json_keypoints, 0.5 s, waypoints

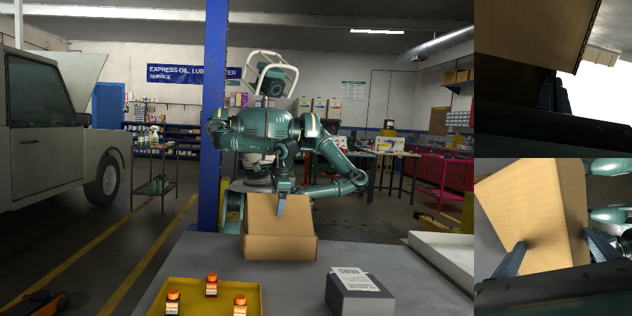R 509 14 966, -34 -2 -94, -94 -6 34, 95. L 470 122 918, 99 9 -11, -9 100 -2, 2. Base. Camera 1568 -148 1243, -99 2 -12, 1 100 5
{"right": {"points": [550.2, 17.1, 1079.1, 563.1, 18.0, 946.6, 454.9, 10.6, 986.3]}, "left": {"points": [351.7, 112.0, 931.7, 469.5, 133.5, 917.7, 471.5, 111.2, 918.2]}, "base": [0.0, 0.0, 0.000]}

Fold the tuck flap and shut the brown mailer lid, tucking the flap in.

{"right": {"points": [549.9, 16.7, 1076.2, 563.7, 17.8, 943.8, 455.3, 10.2, 982.7]}, "left": {"points": [352.0, 112.1, 932.7, 469.2, 138.4, 917.7, 472.1, 106.2, 918.2]}, "base": [0.1, 0.0, 0.000]}
